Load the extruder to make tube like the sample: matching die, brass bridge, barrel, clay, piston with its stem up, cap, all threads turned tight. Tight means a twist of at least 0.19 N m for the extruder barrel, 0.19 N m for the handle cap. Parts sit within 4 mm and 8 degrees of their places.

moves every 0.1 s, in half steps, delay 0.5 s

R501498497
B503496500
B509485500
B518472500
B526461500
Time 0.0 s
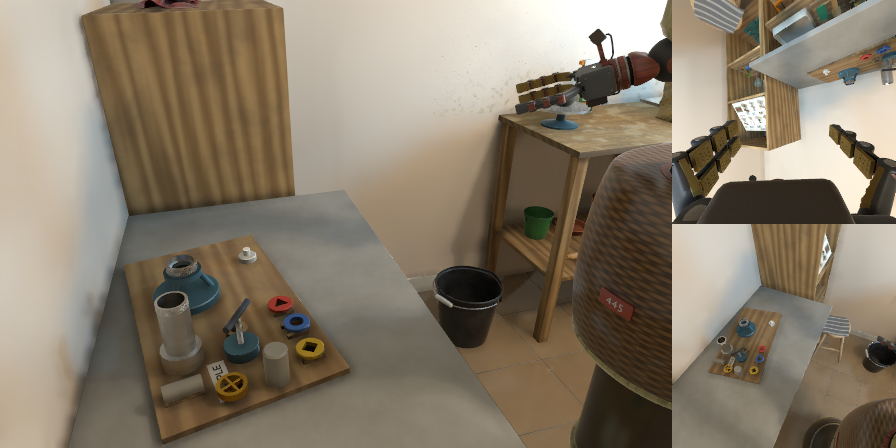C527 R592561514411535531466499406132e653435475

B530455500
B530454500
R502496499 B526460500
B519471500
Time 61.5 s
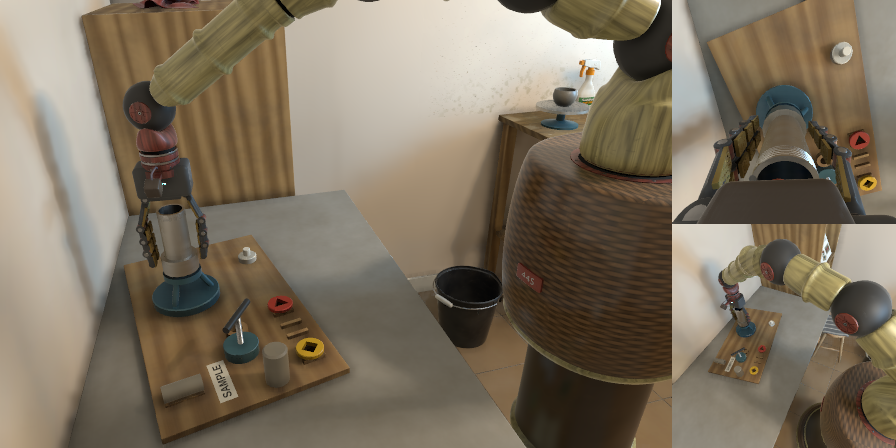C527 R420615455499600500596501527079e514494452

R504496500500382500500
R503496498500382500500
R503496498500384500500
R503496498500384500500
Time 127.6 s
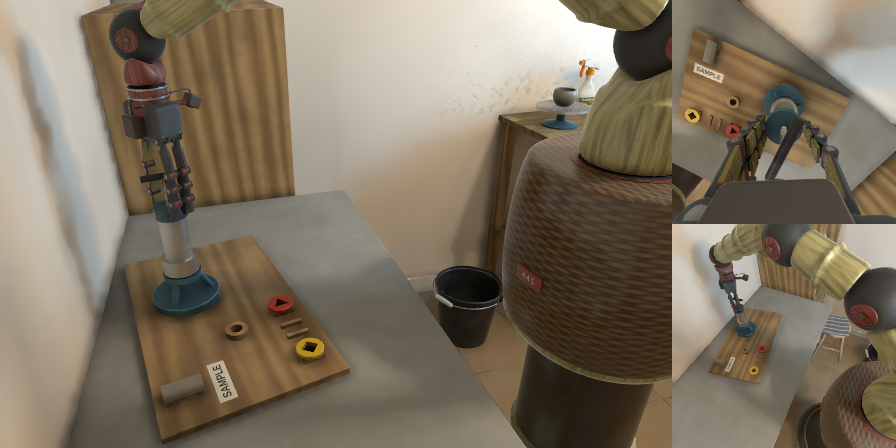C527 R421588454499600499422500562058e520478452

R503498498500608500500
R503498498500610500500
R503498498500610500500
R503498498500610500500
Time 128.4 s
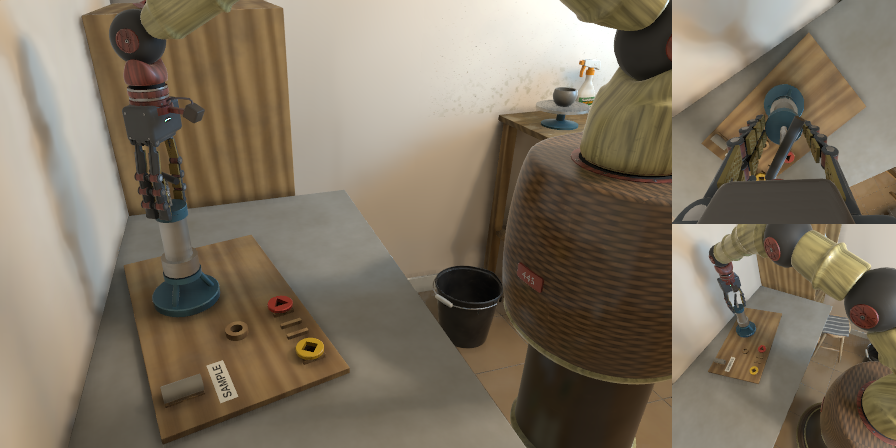C527 R421588454498600500534501594058e520479451

R503498498500608500500
R503498498500608500500
R503498498500610500500
R503498498500610500500
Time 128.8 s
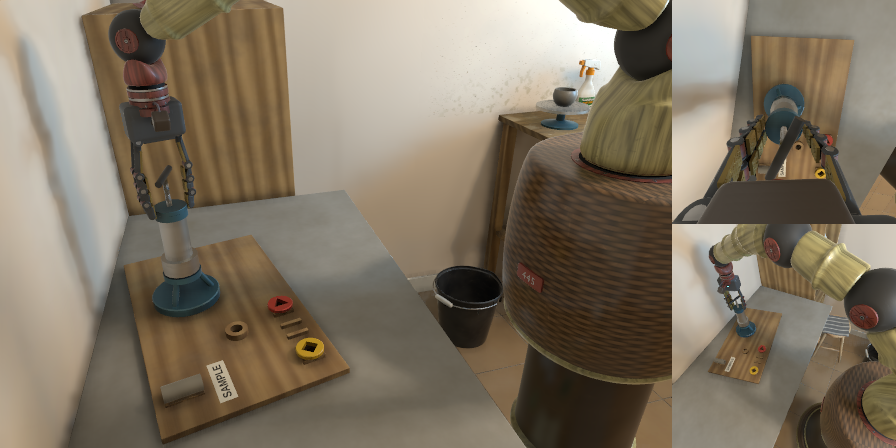C527 R421588454499600499590502543058e520479451

R503498498500610500500
R503498498498606501500
R504498500498588501500
R504496500498564501500
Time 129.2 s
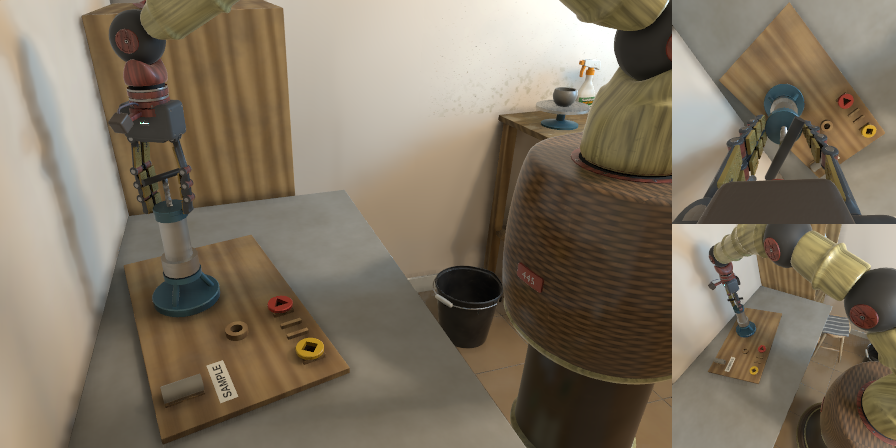C527 R421588454498600500595501467058e520479451

R504496500500534500500
hold
R503496498500502500500
hold
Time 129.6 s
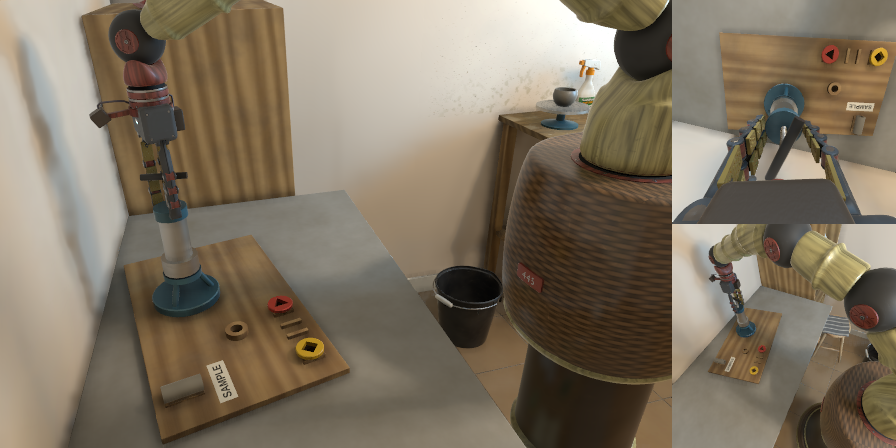C527 R421588454498600500537500407058e520479451

hold
hold
hold
hold
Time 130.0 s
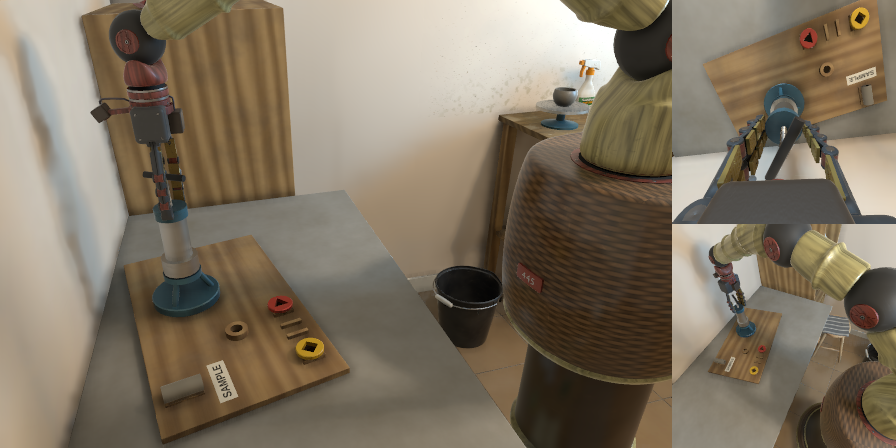C527 R421588454498600500517500401058e520478451

R503498498
hold
hold
R503498498500500500529
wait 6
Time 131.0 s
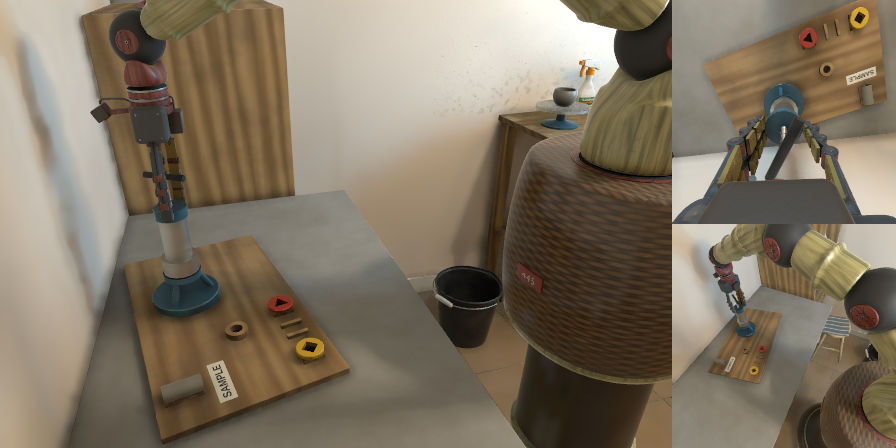C527 R421588454498600500516500401058e520479451

hold
R503496498500488500500
R503496498500466500500
R503496498500436500500
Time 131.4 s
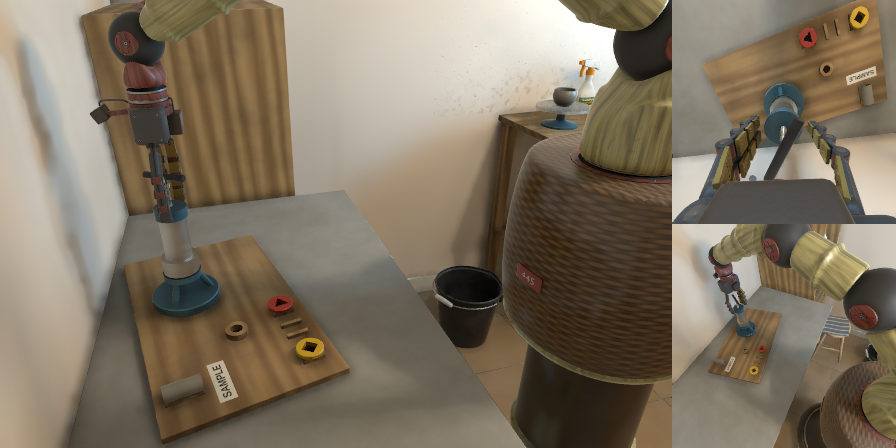C527 R420589454498600500516500401085e520479451

R504494500500408500500
R504494500500390500500
R504496500500384500500
R503496498500384500500
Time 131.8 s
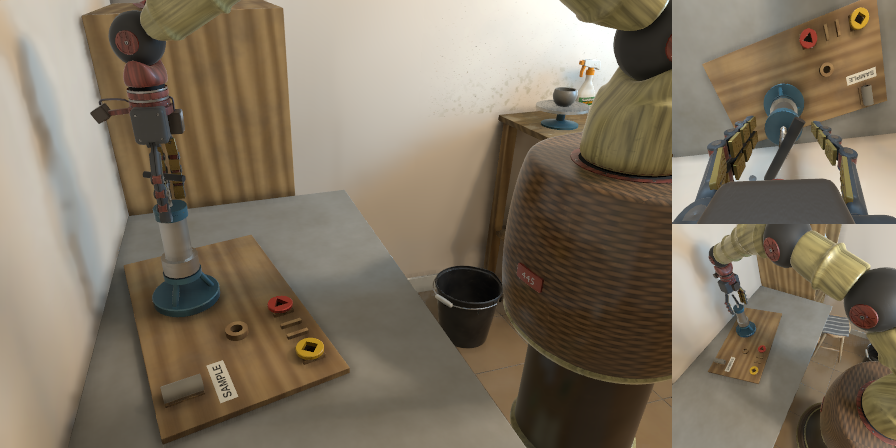C527 R421589454498600500519500402087e520479451

R503496498500384500500
R502496499500384500500
R504496500501384502500
R504496500501384502500
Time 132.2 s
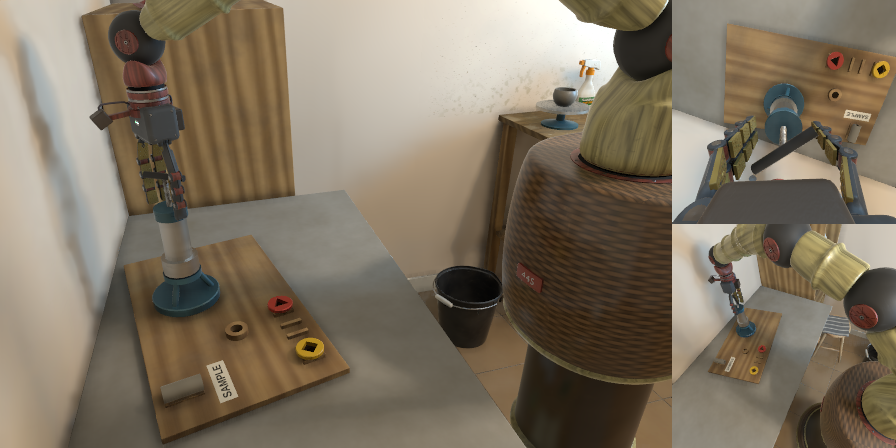C527 R421588454499600500571501429087e520479451

R504494500500384500500
R503496498500384500500
R503496498500384500500
R503496498500384500500
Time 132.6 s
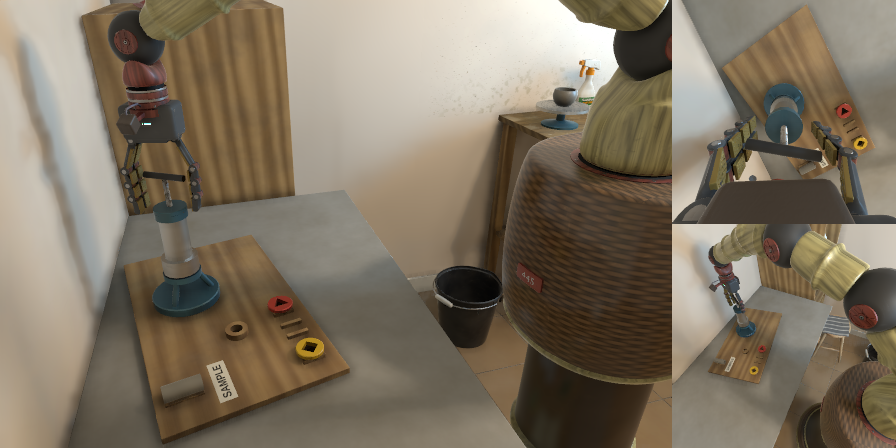C527 R420589454499600499599501514087e520479451

R504496500500384500500
R504496500501386502500
R504496500501386502500
R503494498501384502500
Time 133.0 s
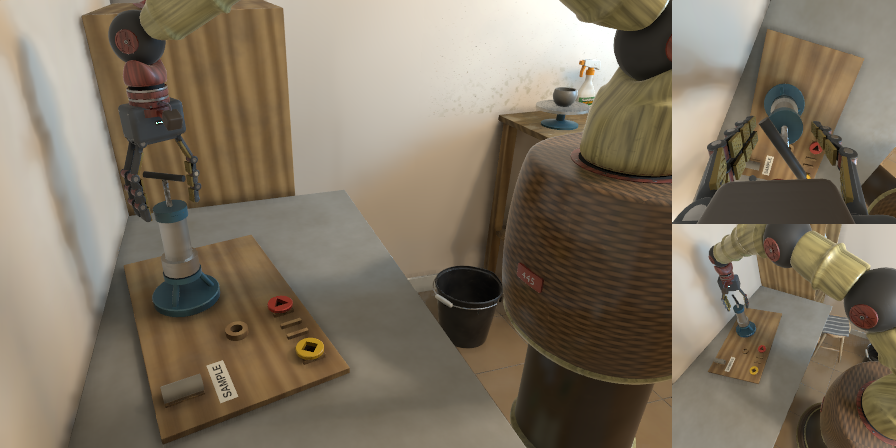C527 R421588454498600499564502576087e520479451

R503496498500384500500
R503496498500384500500
R503498501501384502500
R503496501501384502500
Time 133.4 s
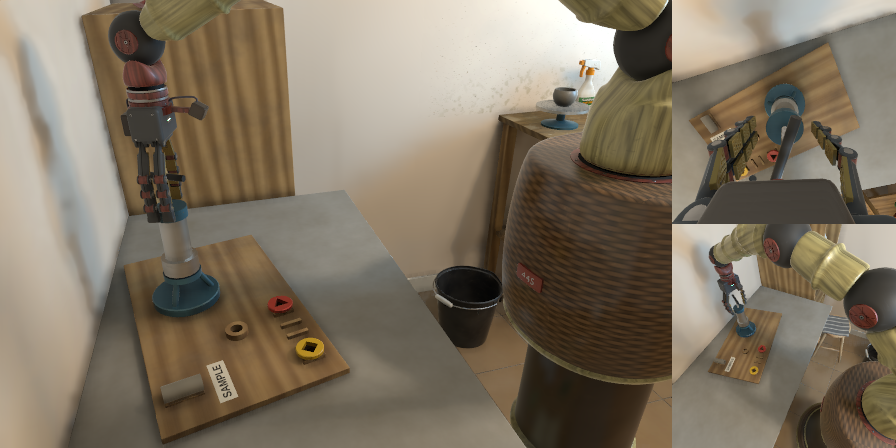C527 R421589454498600499478500597087e520479451

R504496500501384502500
R503494498500384500500
R503496498500384500500
R503496498501396502500
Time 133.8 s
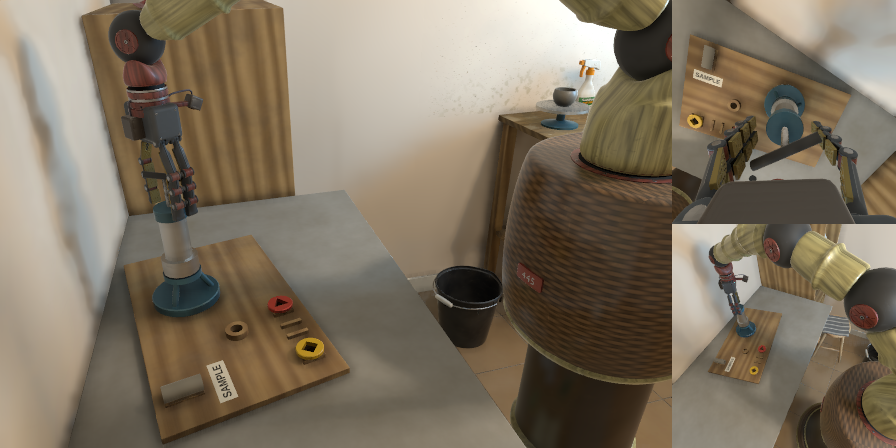C527 R421589454499600499413499549087e520479451

R503496498501418502500
R506496498500448500500
R504496500500476500500
hold
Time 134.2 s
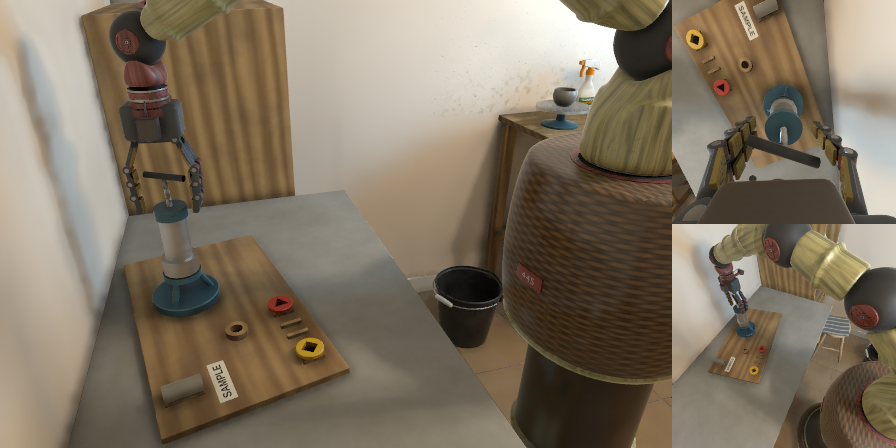C527 R421588454499600499402498479087e520479451

hold
R503496498500502500461
hold
hold
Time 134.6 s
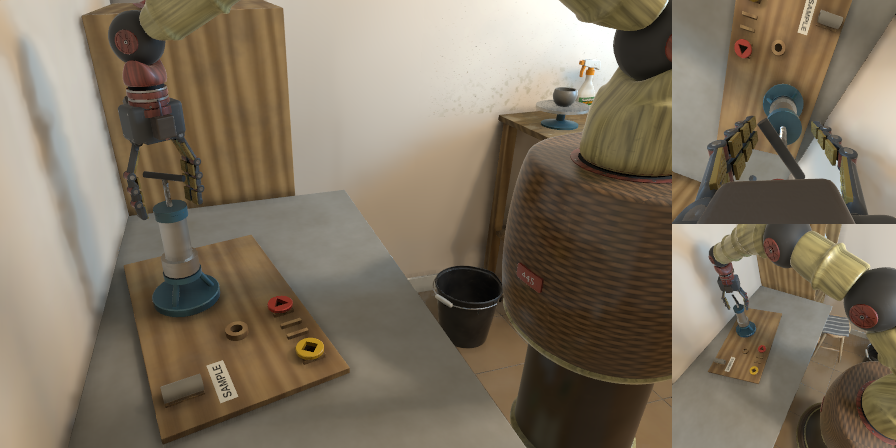C527 R421588454499600499431498428087e520479451

hold
hold
hold
hold
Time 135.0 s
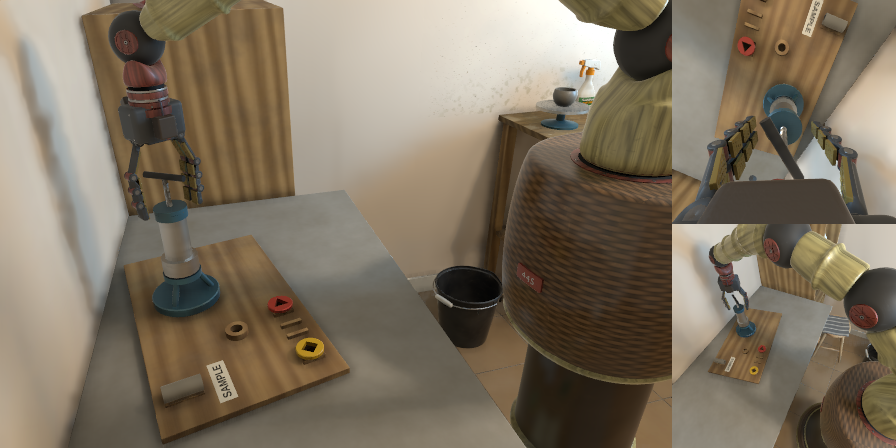C527 R420589454499600499433498426087e520479451

hold
hold
hold
R503496498501510502500
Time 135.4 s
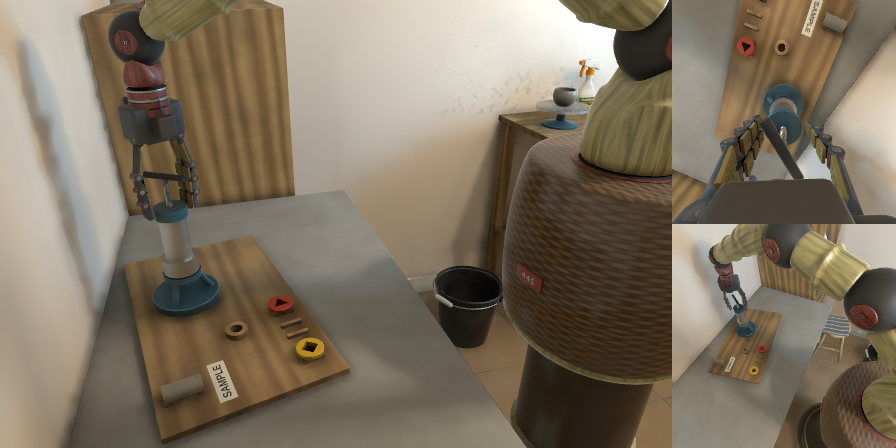C527 R420589454499600499433498426065e520479451

R503496498500532500500
R503496498500560500500
R503496498500586500500
R503496498500600500500
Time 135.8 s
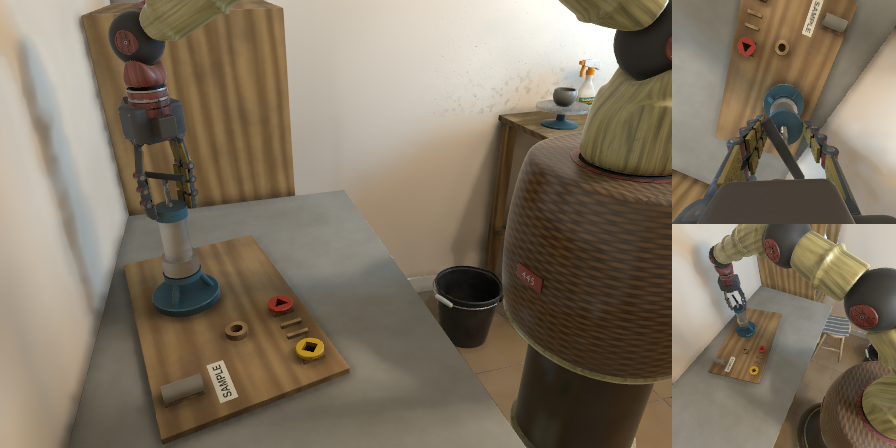C527 R421589454499600499432499426059e520479451

R503496498500606500500
R503496498500608500500
R503496498500608500500
R503496498498608501500
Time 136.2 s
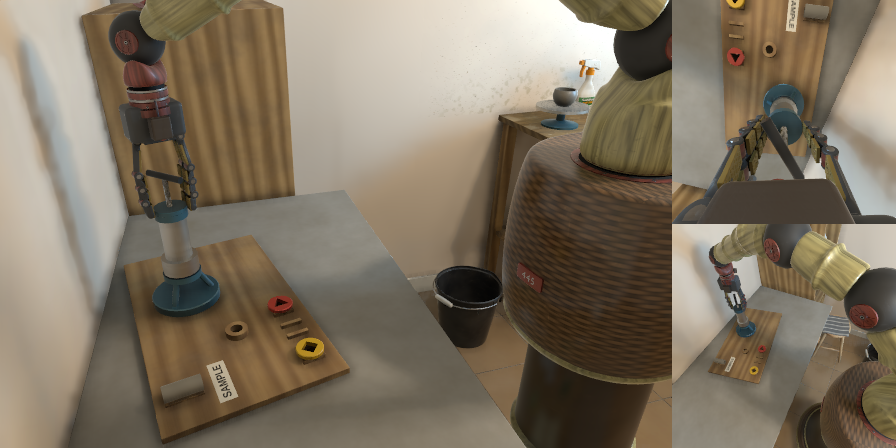C527 R421589454499600499414498449059e520479451

R503496498498608501500
R503496498498608501500
R503496498500608500500
R502496496500608500500
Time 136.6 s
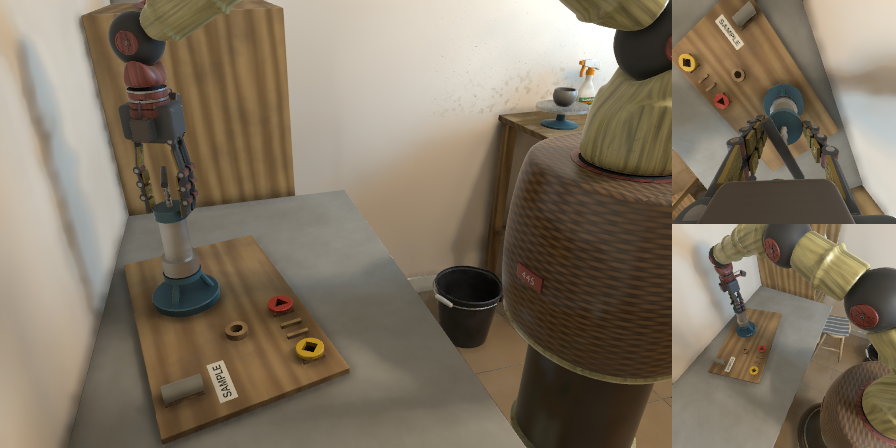C527 R421589454499600500402499522059e520479451

R502496496498608501500
R502496496498608501500
R503496498498608501500
R502496496498608501500
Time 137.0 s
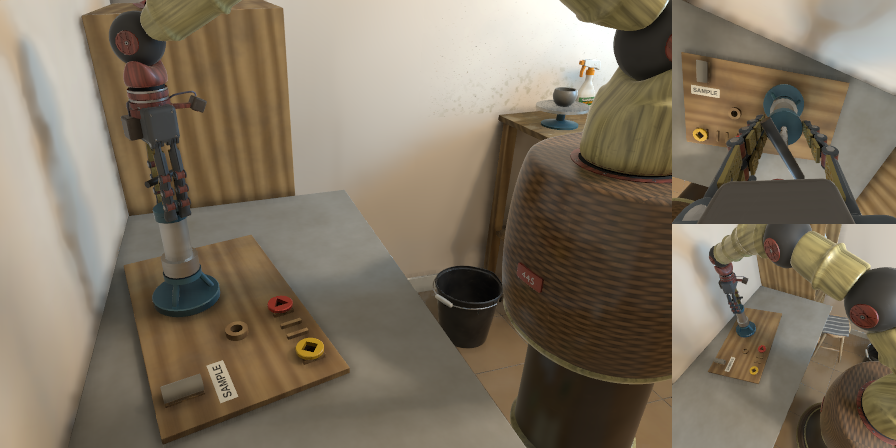C527 R421589454498600500445499584059e520479451

R502496496498610501500
R502496496498598501500
R502496496498578501500
R502496496498550501500
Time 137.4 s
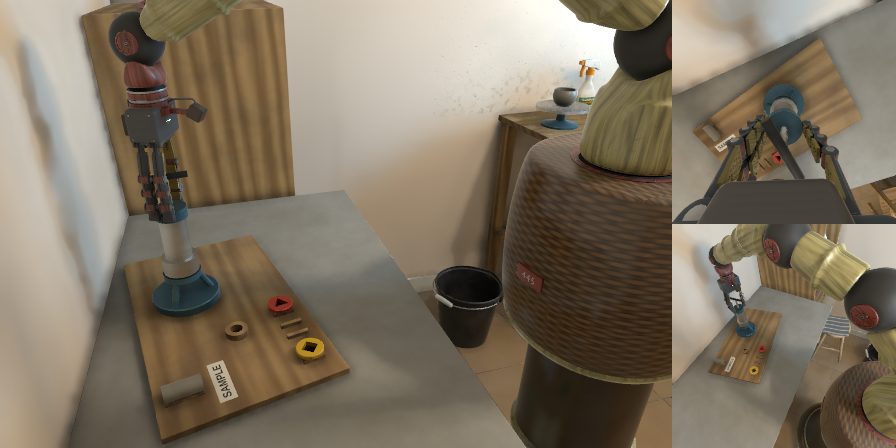C527 R421589454499600500528500596059e520479451

R502496496498524501500
R502496499
hold
hold
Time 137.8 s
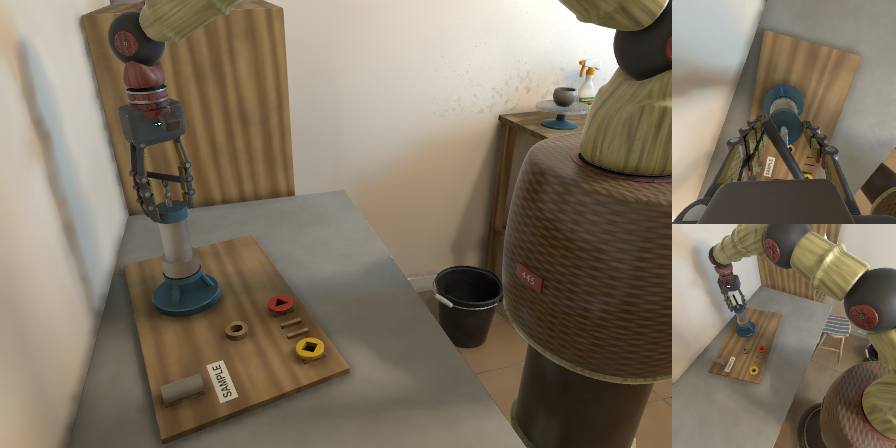C527 R421589454499600500581501558059e519480451

R502496499499504503529
hold
hold
hold
hold
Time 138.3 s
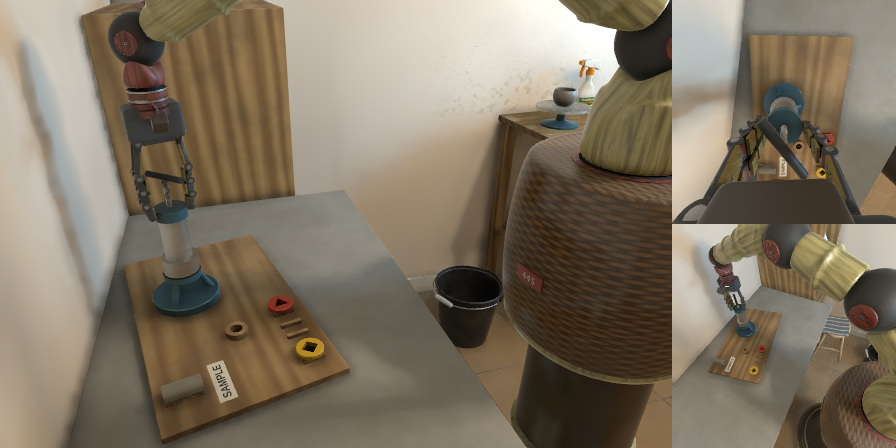C527 R421589454499600499587501550058e519480451

hold
hold
R504494500
hold
